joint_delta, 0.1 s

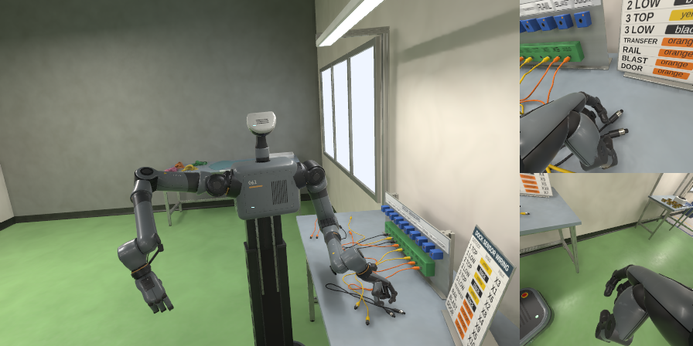R joints 15 106 -40 106 123 -47 -16, 422 -450 194, -38 17 -91, 89 34 -30, 12, tips 18 26 107, 26 66 109, 6 44 75, -13 40 67. L joints -12 18 -16 104 -20 -87 138, 445 364 34, 46 -2 -89, 34 -92 20, 12, tips 17 -27 108, 26 -67 109, 6 -44 75, -13 -40 67. Torso joints 812. Base. Camera 1470 -259 849, -96 16 -22, 18 98 -9

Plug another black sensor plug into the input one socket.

R499502500501503502498501t500500500i500500500m500500499r500500501 L555496503417511534500501t499501501i500500500m500500499r500500500 B500500500
